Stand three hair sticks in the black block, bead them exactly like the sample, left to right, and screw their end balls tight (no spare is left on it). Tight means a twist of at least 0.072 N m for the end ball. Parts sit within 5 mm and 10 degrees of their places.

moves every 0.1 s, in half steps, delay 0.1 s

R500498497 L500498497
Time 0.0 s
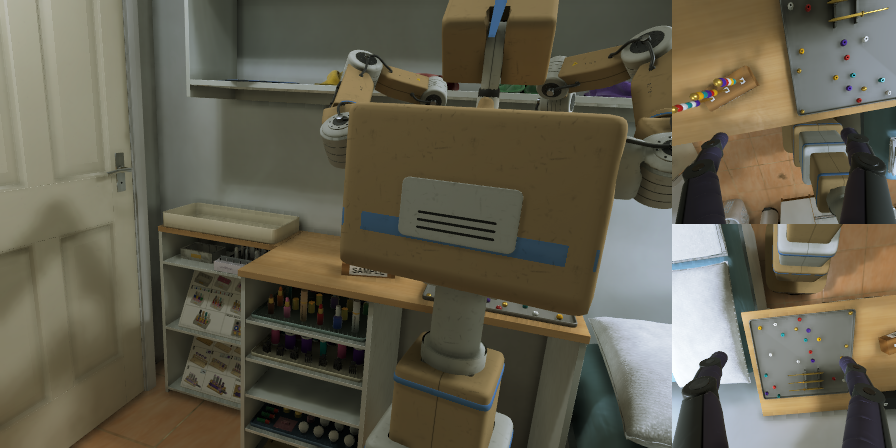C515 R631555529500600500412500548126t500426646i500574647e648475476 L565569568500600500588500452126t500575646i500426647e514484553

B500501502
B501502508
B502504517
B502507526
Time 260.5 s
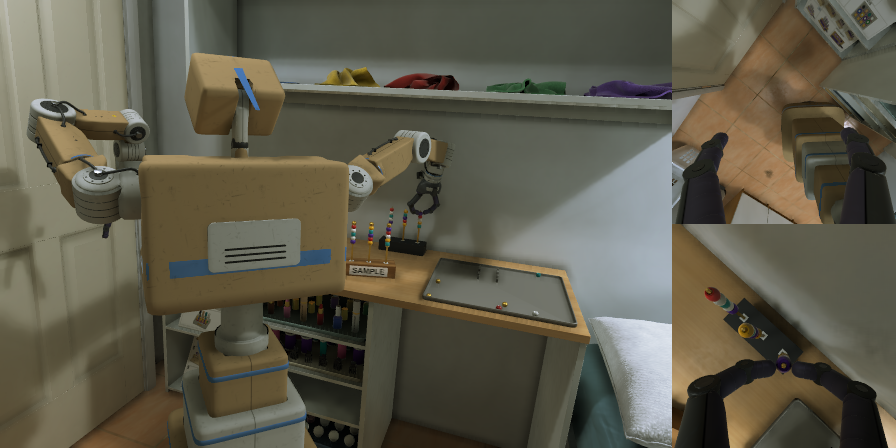C515 R583598658489594532594500534020t500481630i500518630e556531584 L359601567500600500591500541126t500575646i500426647e335524520

hold
Ri500501501
R499486496
R499470496
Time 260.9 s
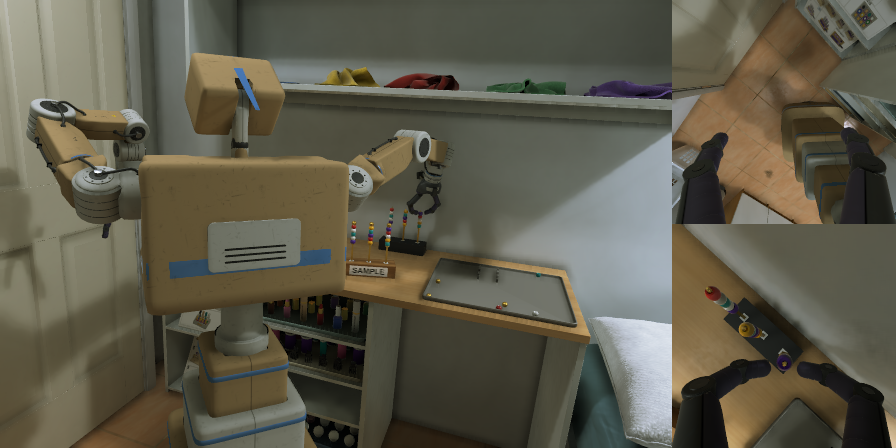C515 R583598658489594532594500534026t500478630i500521631e556530584 L359601567500600500591500541126t500575646i500426647e335524520

R497460481500510500500
R497454457500524500500
R498464432501544499500
R499482412501562499500
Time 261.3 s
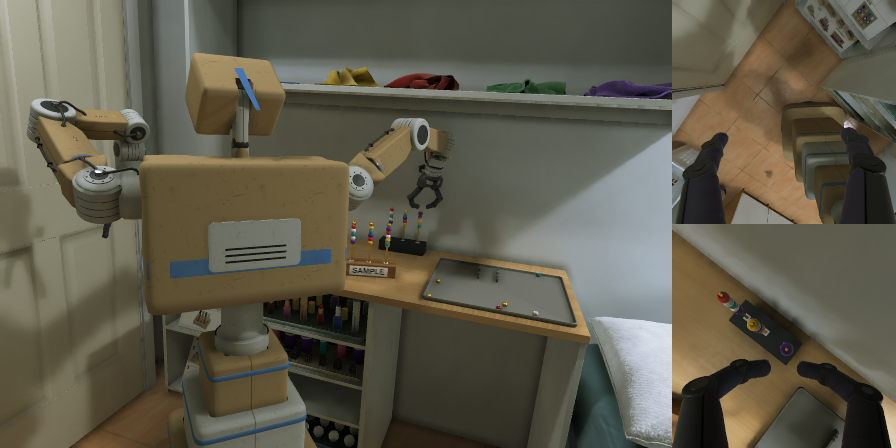C515 R583590651494594534598499518026t500478630i500521631e550515579 L359601567500600500591500541126t500575646i500426647e335524520

R502502415501570499500e438418469
R501514429500574500500e474440453
R501526435499570499500e506460444
R499536418499566499500e519474443
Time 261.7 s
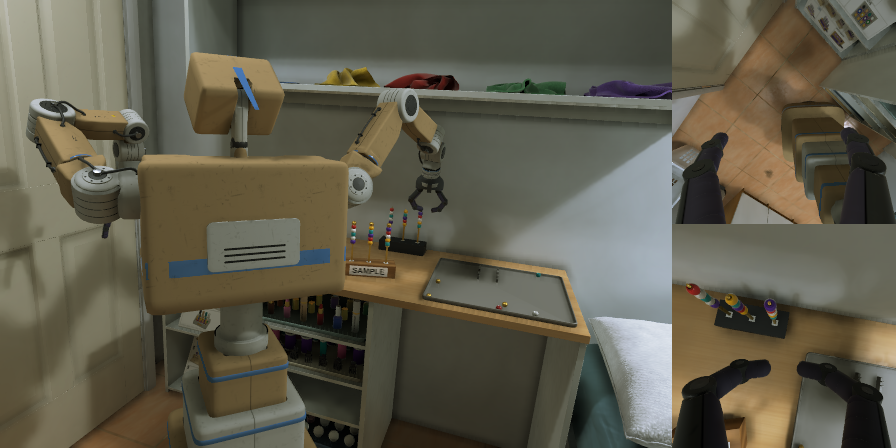C515 R585593636512593534594500467026t500478630i500521631e544501569 L359601567500600500591500541126t500575646i500426647e335524521

R497544401499564499500e523484447
R496546396499570499500e532496455
R497548401499578499500e546512464
R500548404499580499500e555528472
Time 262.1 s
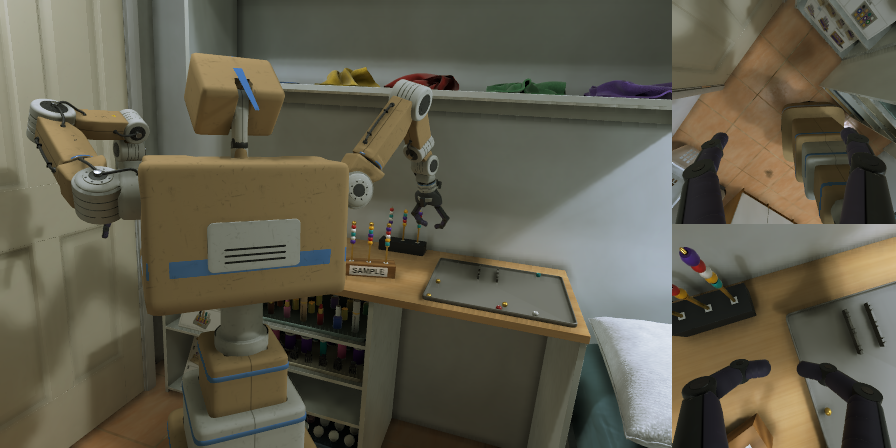C515 R585603615529593524566499425026t500478630i500521631e551500557 L359601567500600500591500541126t500575646i500426647e335524520

R500548404499580499500e559542479
R499546402500582500500e551542492
R497548404500582500500e532534509
R499554402499580499500
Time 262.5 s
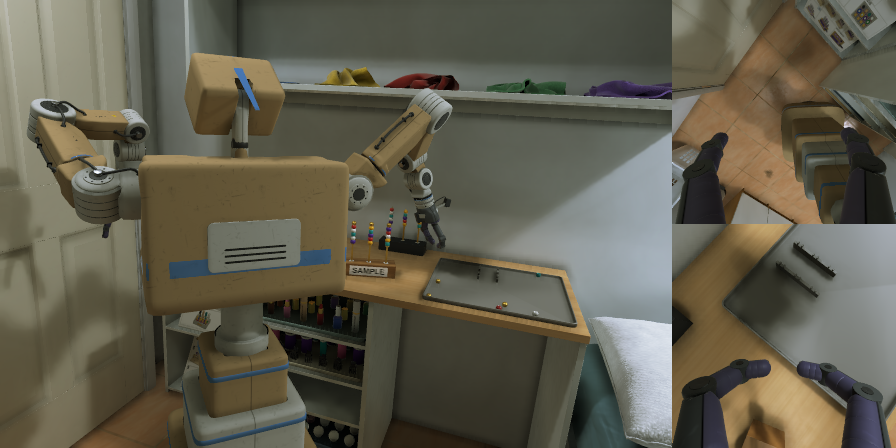C515 R586613594538593506514500401026t500478630i500521631e561507553 L359601567500600500591500541126t500575646i500426647e335524520

R499556412499570499500
R499552436499554499500
R499546463500536500500
R500534482500518500500
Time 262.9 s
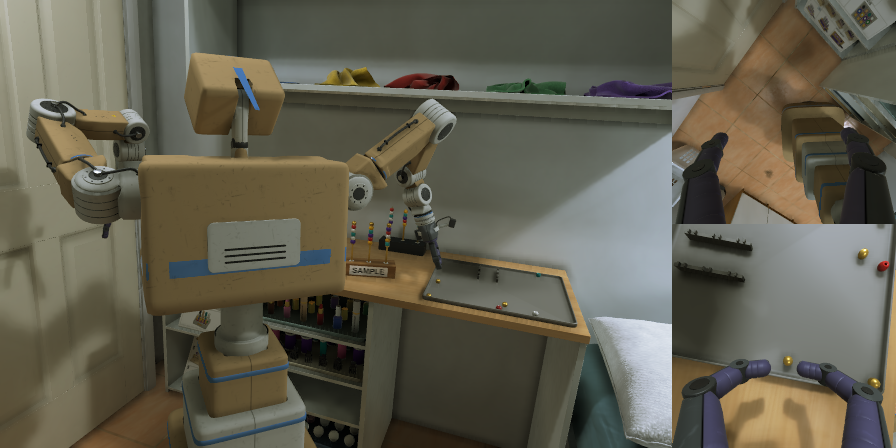C515 R586624581537592490474500403026t500478630i500521631e565514558 L359601567500600500591500541126t500575646i500426647e335524520

R499520493
R497508497
hold
hold
